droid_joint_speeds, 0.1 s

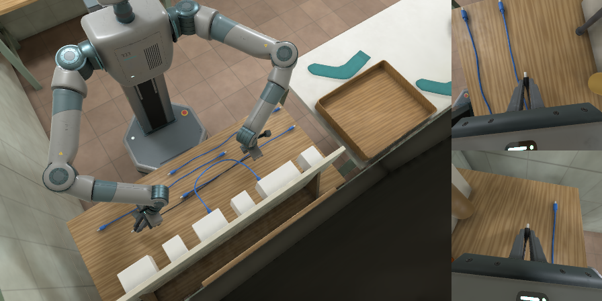R joints 78 34 -100 91 -120 102 -34, 642 -341 64, 3 -56 -83, -100 -6 0, 14. L joints 93 36 -118 100 -100 77 -26, 606 276 65, 2 26 -97, 100 -4 1, 14. Torso joints 726. Base. Camera 989 -158 1396, -32 22 -92, 51 86 3

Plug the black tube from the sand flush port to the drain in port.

[-0.01, 0.01, 0.02, 0.01, -0.01, 0.01, -0.01, 1.00, 0.00, 0.00, 0.00, 0.00, 0.00, 0.00, 0.00, 1.00, 0.003, 0.000, 0.000, 0.00]
